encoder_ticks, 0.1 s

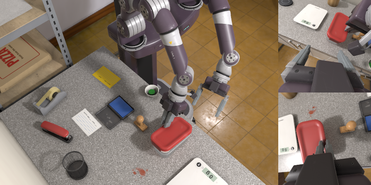R joints 8 12 45 87 -52 39 127, 450 -356 93, 8 -51 -86, -99 1 -10, 11. L joints -28 27 56 45 73 37 -105, 518 -194 108, 19 -74 -64, -97 -24 0, 94. Torso joints 758. Camera 912 -819 1233, -46 35 -82, 66 75 -6
2139,2185,2560,3034,1456,2488,3490,11,1734,2360,2688,2562,2875,2466,857,94,758

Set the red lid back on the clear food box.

2148,2188,2563,3032,1450,2481,3489,0,1734,2359,2688,2562,2875,2466,856,94,758
